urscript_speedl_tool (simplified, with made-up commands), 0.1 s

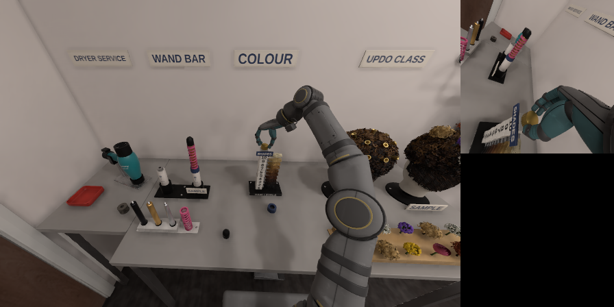R 135 317 513, 0 100 1, -80 0 60, 28, tips 13 19 105, 18 59 105, 4 60 105. Base. Camera 576, 0 58 82, 100 0 0

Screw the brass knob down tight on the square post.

speedl(in_tool([0.000, 0.000, 0.000, 0.00, 0.00, 0.00]), a=5)
rq_move(191)
set_thumb([0.003, 0.074, -0.017])
set_index([0.000, 0.006, -0.011])
set_middle([0.000, 0.031, 0.000])
set_base([0.000, 0.000, 0.00])
